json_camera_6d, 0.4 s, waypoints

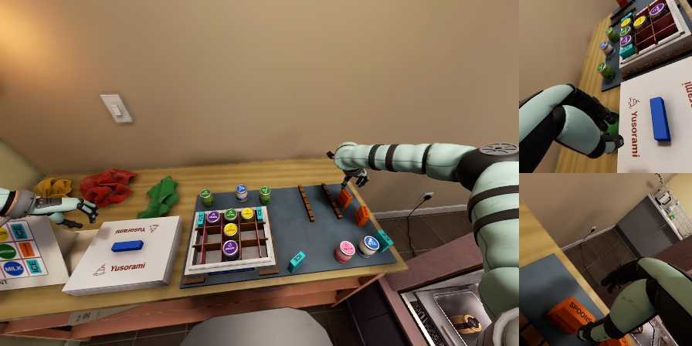R 370 49 698, -1 72 69, 97 -16 18, 57, tips 12 4 105, 18 74 105, 3 74 106. L -495 139 491, -1 73 69, -75 45 -48, 15, tips 13 -25 104, 18 -53 106, 3 -54 105. Base. Camera 646, 1 -72 -69
{"right": {"position": [0.370, 0.049, 0.698], "rotation": [-0.244, -0.670, 0.701, 0.970, -0.165, 0.180], "gripper": 0.057, "thumb": [0.012, 0.004, 0.105], "index": [0.018, 0.074, 0.105], "middle": [0.003, 0.074, 0.106]}, "left": {"position": [-0.495, 0.139, 0.491], "rotation": [0.662, 0.518, -0.541, -0.749, 0.453, -0.484], "gripper": 0.015, "thumb": [0.013, -0.025, 0.104], "index": [0.018, -0.053, 0.106], "middle": [0.003, -0.054, 0.105]}, "base": [0.000, 0.000, 0.000]}

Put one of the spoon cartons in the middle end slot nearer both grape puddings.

{"right": {"position": [0.369, 0.055, 0.703], "rotation": [-0.245, -0.670, 0.701, 0.969, -0.165, 0.182], "gripper": 0.038, "thumb": [0.012, 0.015, 0.105], "index": [0.018, 0.064, 0.105], "middle": [0.004, 0.064, 0.106]}, "left": {"position": [-0.495, 0.139, 0.491], "rotation": [0.662, 0.518, -0.541, -0.749, 0.453, -0.483], "gripper": 0.015, "thumb": [0.013, -0.025, 0.104], "index": [0.018, -0.054, 0.106], "middle": [0.002, -0.054, 0.105]}, "base": [0.000, 0.000, 0.000]}
